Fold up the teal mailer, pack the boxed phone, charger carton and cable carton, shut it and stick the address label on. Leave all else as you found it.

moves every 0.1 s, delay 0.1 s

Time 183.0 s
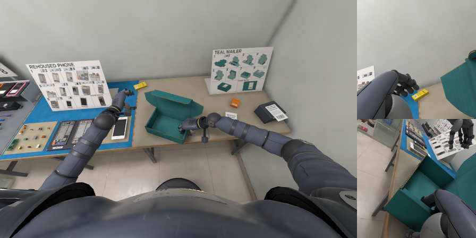C557 R511667328490599502405490529025t516526624i521565625m504568625r487562622l472562609e602603278 L435630361529577557521553418062t515492624i521415626m504415625r487414622l473412610e394616240 E501557

Rt499504500i500495500m500496500r500494500l500495500 L500500499500500500500
R508500504500497500500t500504500i500495500m500496500r500494500l500495500
R520500511500494500500t500504500i500495500m500496500r500494500l500495500
R529500516500493500500t500504500i500494500m500496500r500499500
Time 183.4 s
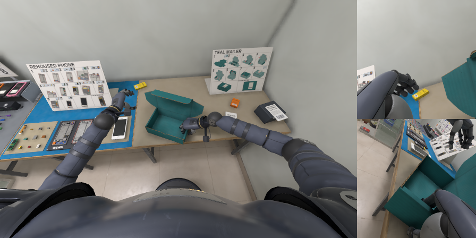C557 R512667329490599502404490527016t515530624i521559626m504564625r487556622l472557609e602602279 L435630361529577557521553418062t515492624i521415626m504415625r487414622l473412610e394616241 E501557

R530499516500492500500t500504500i500494500m500496500
R529499515500492500500t500499500i500494500m500496500l501499500
R528499515500492500500t500499500i500499499m500495500
R528499516500492500500m500495500
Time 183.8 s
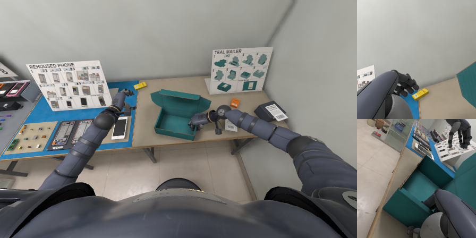C557 R524667336490599501402490516010t515532625i521555627m504559625r487555622l472553609e605598280 L435630361529577557521553418062t515492624i521415626m504415625r487414622l473412610e393616240 E501557

R528500516500492500500m500495500
R520500511500495500500m500495500
Rt501512497i500495498m500499499r500498499
R501499500t502524492i499489496m500497497r500496498l500499500
